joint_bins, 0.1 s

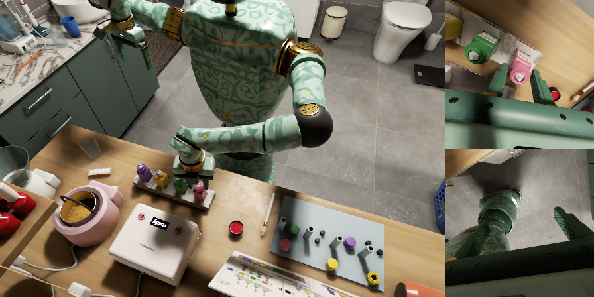R joints 148 74 -98 141 -99 129 -156, 289 -281 284, 0 0 -100, 0 -100 0, 110. L joints 113 29 -110 100 124 -89 122, 504 121 98, 0 1 -100, -46 89 0, 39. Torso joints 253. Base. Camera 792 431 805, -50 -36 -79, -54 84 -4

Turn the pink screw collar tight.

128 128 128 128 128 128 128 255 128 129 128 128 128 129 132 90 128 128 128 128
